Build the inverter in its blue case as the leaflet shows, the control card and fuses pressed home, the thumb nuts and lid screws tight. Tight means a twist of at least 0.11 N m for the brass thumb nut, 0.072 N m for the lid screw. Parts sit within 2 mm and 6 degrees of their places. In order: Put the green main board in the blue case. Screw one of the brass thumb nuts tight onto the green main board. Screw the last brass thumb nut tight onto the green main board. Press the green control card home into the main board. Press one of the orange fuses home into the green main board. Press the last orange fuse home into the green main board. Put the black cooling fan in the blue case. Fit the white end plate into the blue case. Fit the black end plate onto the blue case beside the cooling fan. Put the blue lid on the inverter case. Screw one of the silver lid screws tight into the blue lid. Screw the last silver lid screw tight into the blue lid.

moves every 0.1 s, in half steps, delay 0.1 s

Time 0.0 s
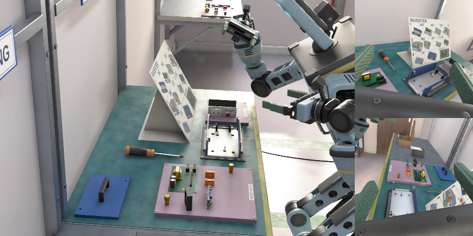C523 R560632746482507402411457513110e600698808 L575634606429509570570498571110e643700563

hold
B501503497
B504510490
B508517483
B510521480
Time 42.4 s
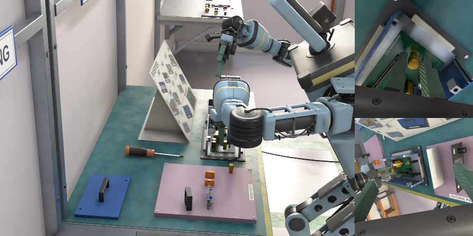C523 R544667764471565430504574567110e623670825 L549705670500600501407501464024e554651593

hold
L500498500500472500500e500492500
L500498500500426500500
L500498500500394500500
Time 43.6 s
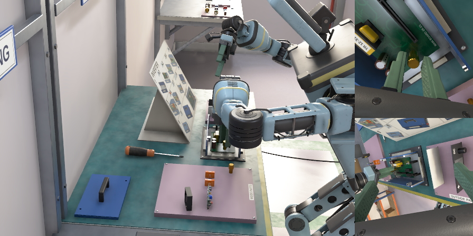C523 R544667764471565430504574567110e623670825 L549705670501600500571500430024e553652593

L500500500500382500500
L500502500501382498500
L500500500500382500500e501498496
L500500500498382499500
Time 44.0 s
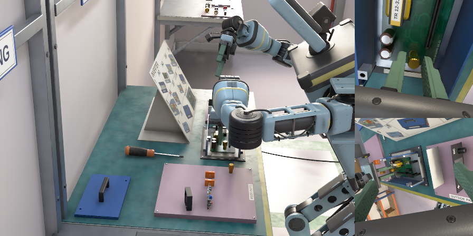C523 R544667764471565430504574567110e623670825 L549705670502600501599498510024e553652593

L500500500500382500500
L500500500500382500500
L500500500500382500500e500496500
L500500500500384500500
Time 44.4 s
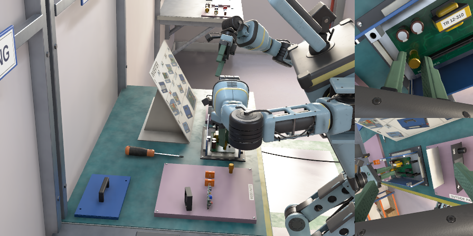C523 R544668764471565430504574567110e623670825 L549705670502600501555498583024e554652593

L500500500500384500500
L500500500500382500500
L500500500498382499500
L500500500498382499500
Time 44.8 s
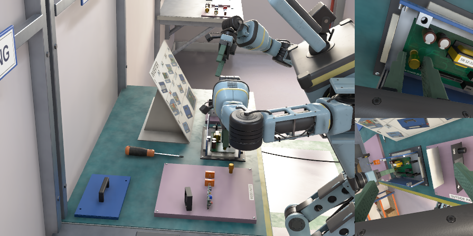C523 R544667764471565430504574567110e623670825 L549705670501600502472499596024e554653593

L500500500500382500500e500498500
L500500500500410500477
L500500500500456500500
L500500500500488500500
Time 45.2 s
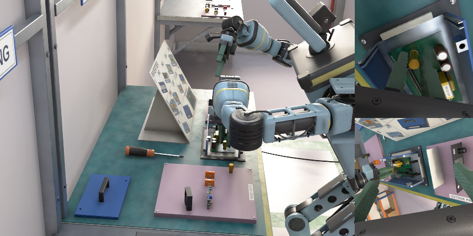C523 R544667764471565430504574567110e623670825 L549705670501600502420499561015e554653593

hold
hold
hold
L500502500500550500500
L500502500500598500500
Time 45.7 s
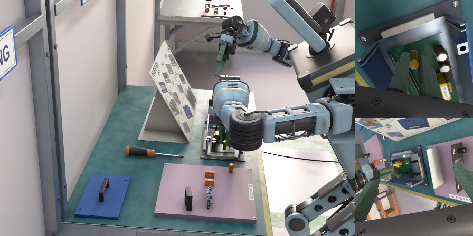C523 R544667764471565430504574567110e623670825 L549705670501600502429499571015e554653593

L502502501500616500500
L502502501500616500500e500494497
L501502498500618500500
L501502498500618500500
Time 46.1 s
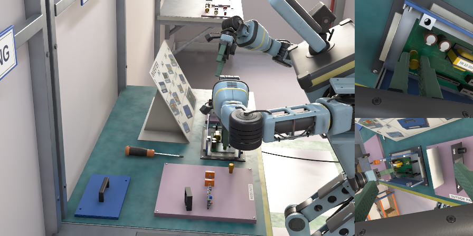C523 R544667764471565430504574567110e623670825 L548705671502600501509498600015e554653593

L501502498500618500500
L501502498500618500500
L501502498500616500500e500494497
L501502498501616498500
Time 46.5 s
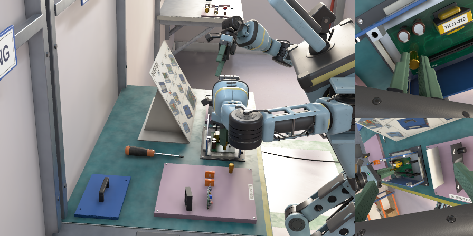C523 R544668764471565430504574567110e623670825 L549705671502600501582498557015e553652594

L501502498501618498500
L500502497500618500500
L500502497500618500500e500496500
L500502497500618500500
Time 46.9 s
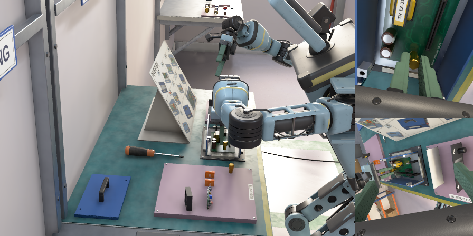C523 R544667764471565430504574567110e623670825 L549705671501600500596499473015e553652594

L500502497500618500500
L500502497500616500500
L500502497500616500500e501494496
L497502497500618500500
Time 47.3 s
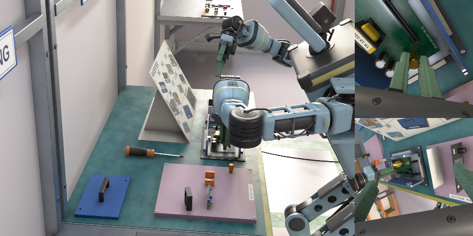C523 R544667764471565430504574567110e623670825 L549705671501600500541500409015e553651594

L498502499500618500500
L498502499500618500500
L498502499500618500500
L498502499500618500500e501494496
